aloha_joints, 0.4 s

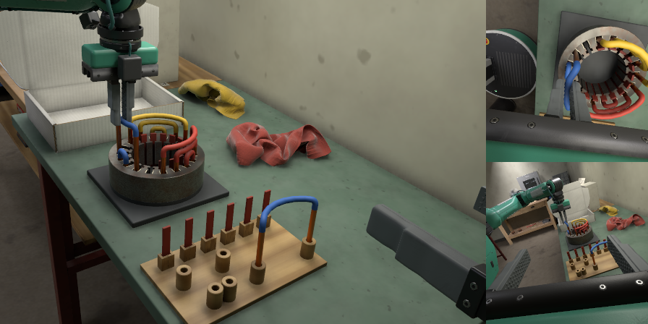R joints 26 35 15 121 -63 82 -23, 467 -246 316, 16 99 -7, 98 -16 -12, 110. L joints 98 64 -91 114 -82 95 137, 507 326 156, -4 -2 -100, 100 -7 -4, 9. Torso joints 569. Camera 170 -353 496, 59 64 -48, 76 -64 9
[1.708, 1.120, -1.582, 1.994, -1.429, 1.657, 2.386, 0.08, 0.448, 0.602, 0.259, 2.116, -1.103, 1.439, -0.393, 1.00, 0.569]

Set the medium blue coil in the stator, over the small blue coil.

[1.648, 1.126, -1.603, 2.005, -1.485, 1.599, 2.385, 0.00, 0.448, 0.602, 0.260, 2.117, -1.103, 1.439, -0.393, 1.00, 0.569]
